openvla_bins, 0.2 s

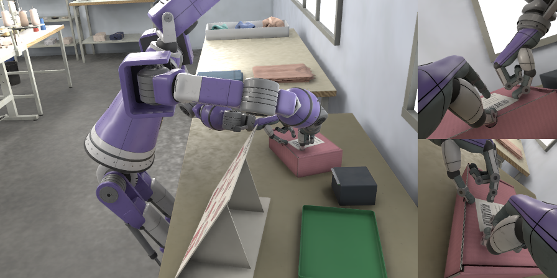R 338 44 1511, 6 89 46, 13 -46 88, 0, tips 22 59 109, 21 42 63, 6 40 64, -10 38 59. L 294 -3 1561, 71 71 -1, -69 69 23, 10, tips 15 -30 123, 15 -66 126, 6 -44 74, -10 -40 66. Base. Camera 1579, -5 -90 -43

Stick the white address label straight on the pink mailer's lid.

129 127 126 128 129 128 0 128 128 128 128 128 128 128 128 128 128 128 128 128 128 128 128 128 128 118 129 129 128 128 128 128 128 128 128 128 128 128 128 128 128
